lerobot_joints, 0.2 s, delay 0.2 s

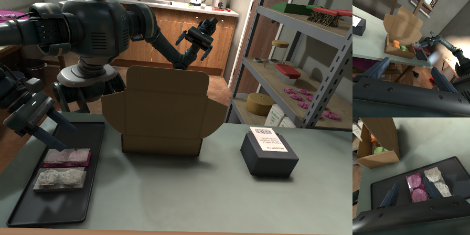R joints 101 90 -101 106 -67 54 -36, 463 -373 84, 47 48 -74, 70 -71 -1, 61. L joints 24 39 12 123 -75 83 -6, 399 187 211, 29 -91 -29, -86 -38 33, 110. Torso joints 263. Base. Camera 938 -528 463, -52 65 -55, 73 67 11
{"right_j1.pos": 101.3, "right_j2.pos": 89.6, "right_j3.pos": -101.4, "right_j4.pos": 106.4, "right_j5.pos": -66.6, "right_j6.pos": 53.7, "right_j7.pos": -35.7, "right_grip.pos": 56, "left_j1.pos": 24.2, "left_j2.pos": 39.4, "left_j3.pos": 11.8, "left_j4.pos": 123.2, "left_j5.pos": -74.7, "left_j6.pos": 83.4, "left_j7.pos": -5.8, "left_grip.pos": 100, "t1.pos": 263.3, "forward.pos": 0.0, "left.pos": 0.0, "turn_left.pos": 0.0}

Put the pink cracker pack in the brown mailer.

{"right_j1.pos": 100.3, "right_j2.pos": 88.2, "right_j3.pos": -101.4, "right_j4.pos": 100.2, "right_j5.pos": -59.9, "right_j6.pos": 57.6, "right_j7.pos": -48.2, "right_grip.pos": 56, "left_j1.pos": 24.3, "left_j2.pos": 39.4, "left_j3.pos": 11.7, "left_j4.pos": 123.1, "left_j5.pos": -74.7, "left_j6.pos": 83.4, "left_j7.pos": -5.8, "left_grip.pos": 100, "t1.pos": 263.3, "forward.pos": -0.1, "left.pos": 0.0, "turn_left.pos": 0.0}
